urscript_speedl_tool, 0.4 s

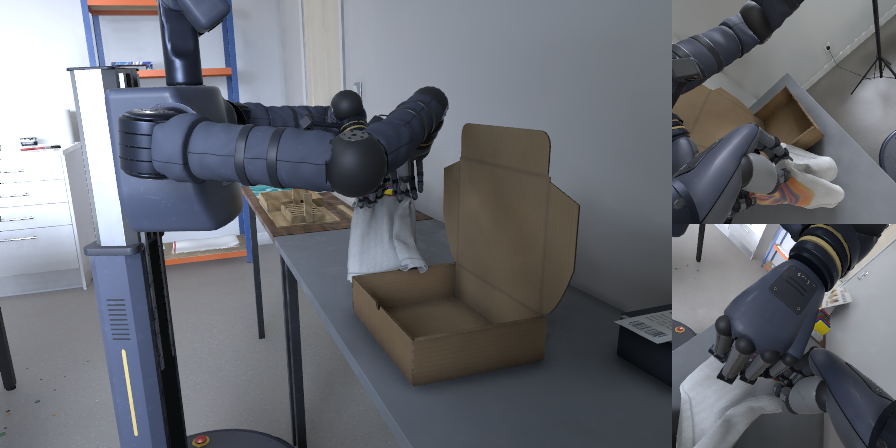R 138 233 1108, 4 100 2, -28 -1 96, 0, tips 23 49 121, 22 63 127, 4 48 122, -13 49 122, -27 51 109. L 47 233 1089, 5 100 0, -28 2 96, 2, tips 10 -41 123, 21 -56 126, 3 -60 127, -13 -52 121, -27 -52 109. Base. Camera 433, -1 25 97, 100 4 0

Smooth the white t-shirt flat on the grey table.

speedl(in_tool([-0.003, 0.056, 0.036, 0.02, 0.04, 0.01]), a=5) # right
rq_move(253) # right
set_thumb([0.000, 0.000, 0.000]) # right
set_index([0.000, 0.000, 0.000]) # right
set_middle([0.000, 0.000, 0.000]) # right
set_ring([0.000, 0.000, 0.000]) # right
set_little([0.000, 0.000, 0.000]) # right
speedl(in_tool([-0.001, 0.057, 0.035, 0.07, 0.03, 0.00]), a=5) # left
rq_move(255) # left
set_thumb([0.000, 0.000, 0.000]) # left
set_index([0.000, 0.000, 0.000]) # left
set_middle([0.000, 0.000, 0.000]) # left
set_ring([0.000, 0.000, 0.000]) # left
set_little([0.000, 0.000, 0.000]) # left
set_base([0.000, 0.000, 0.000])
